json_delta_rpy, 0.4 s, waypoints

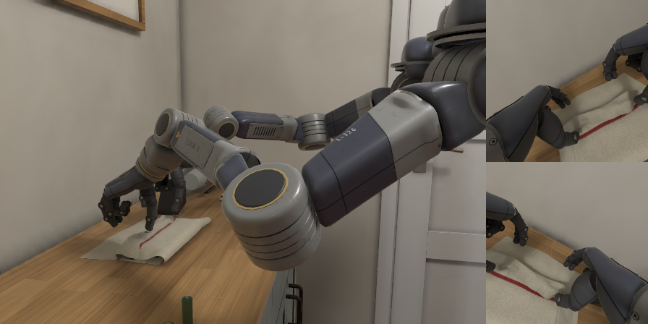R 654 -63 938, 9 21 -97, 100 1 9, 57, tips 15 11 124, 24 83 125, 6 83 125, -10 40 66, -22 39 59. L 648 73 938, 9 -20 -97, -100 -1 -9, 57, tips 15 -11 124, 24 -83 126, 6 -83 125, -10 -40 66, -21 -39 60. Base. Camera 240 751 1178, 25 -96 -16, -97 -25 0

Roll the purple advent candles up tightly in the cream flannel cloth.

{"right": {"position": {"x": -25.3, "y": 0.2, "z": -16.2}, "rotation": {"roll": 0.1, "pitch": 0.5, "yaw": 0.0}, "grip": 0.65, "thumb": {"thumb_x": 0.1, "thumb_y": -3.0, "thumb_z": -0.1}, "index": {"index_x": 0.0, "index_y": 2.3, "index_z": -0.1}, "middle": {"middle_x": 0.0, "middle_y": 2.4, "middle_z": -0.1}, "ring": {"ring_x": 0.0, "ring_y": -0.1, "ring_z": 0.0}, "little": {"little_x": 0.8, "little_y": 0.1, "little_z": -0.4}}, "left": {"position": {"x": -25.4, "y": -0.9, "z": -17.3}, "rotation": {"roll": -0.3, "pitch": 0.5, "yaw": 0.0}, "grip": 0.65, "thumb": {"thumb_x": 0.1, "thumb_y": 2.9, "thumb_z": -0.1}, "index": {"index_x": 0.0, "index_y": -2.1, "index_z": -0.1}, "middle": {"middle_x": 0.0, "middle_y": -2.1, "middle_z": -0.1}, "ring": {"ring_x": -0.1, "ring_y": 0.1, "ring_z": 0.0}, "little": {"little_x": 0.3, "little_y": 0.0, "little_z": 0.0}}}
